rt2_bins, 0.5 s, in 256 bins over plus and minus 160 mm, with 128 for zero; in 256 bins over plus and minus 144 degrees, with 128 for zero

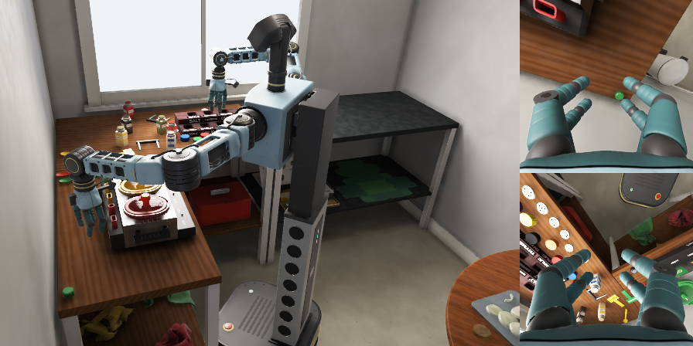R 418 -280 279, 0 0 -100, -21 98 0, 40, tips 19 -28 131, 19 28 131, -19 28 131, -19 -28 131. L 405 546 180, -1 0 -100, -91 42 1, 44, tips 18 30 131, 19 -30 131, -19 -30 131, -19 30 131. Base. Camera -447 1372 1013, 32 -81 -49, -92 -40 6

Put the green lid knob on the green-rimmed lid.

0 128 128 128 128 128 128 163 128 128 128 128 128 128 128 128 128 128 128 128 126 177 87 128 128 128 154 128 128 128 128 128 128 128 128 128 128 128 128 128 128 128
